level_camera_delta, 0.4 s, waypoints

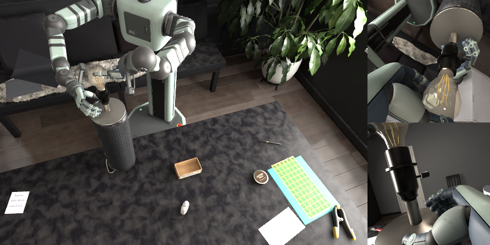R -270 767 625, 93 34 -16, -6 -28 -96, 56, tips 17 6 105, 18 74 106, 3 75 105, -9 77 102. L -231 602 617, -97 25 0, -20 -75 -63, 39, tips 11 -2 105, 12 -71 105, 5 -37 55, -8 -35 49. Camera 1200, 5 81 59, 100 -7 0

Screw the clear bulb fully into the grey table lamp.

R500504499501500500501t496499500i500500500m500499500r499499500 L500501500501500499499t500501500i500501500m500500500r500500500
